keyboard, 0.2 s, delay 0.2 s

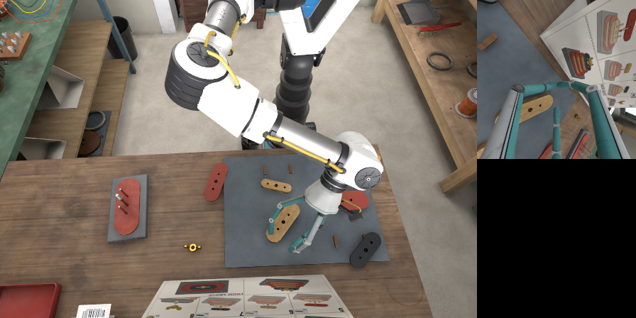R 114 764 170, -38 79 -48, -82 -53 -22, 37, tips 0 -6 199, 6 4 200, -52 30 200. Base. Camera 822, -3 87 49, 100 3 0

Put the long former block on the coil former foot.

> d3 r4 w13 x1
